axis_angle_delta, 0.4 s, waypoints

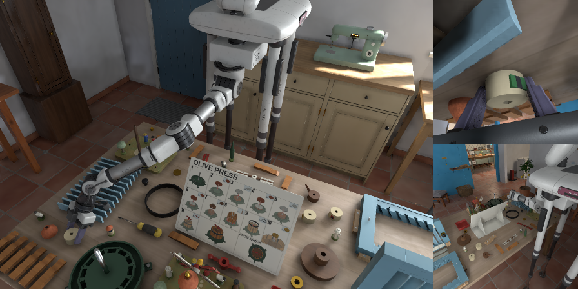R 992 -280 19, 54 -17 -82, 29 96 -1, 55. Base. Camera 1285 451 972, -69 -33 -64, -45 89 2

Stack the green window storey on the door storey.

position: -2.6 -2.0 15.6; rotation: 0.00 -0.01 1.00 10.5; gripper: 5.0
base: 0.0 0.0 0.0
